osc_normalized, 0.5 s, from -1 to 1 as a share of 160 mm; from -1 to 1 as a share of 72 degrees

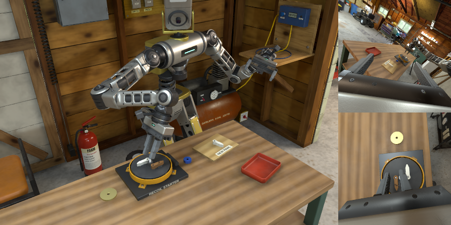R 370 -530 115, -5 -45 -89, -99 11 0, 25. L 432 108 236, 28 -96 -7, -90 -29 32, 110. Base. Camera 1015 -1079 745, -61 62 -49, 73 69 -4

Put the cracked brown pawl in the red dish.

[0.067, 0.212, -0.015, -0.001, -0.003, -0.099, 0.54, 0.000, 0.000, 0.000, 0.000, 0.000, 0.000, -1.00, 0.000, 0.000, 0.000]
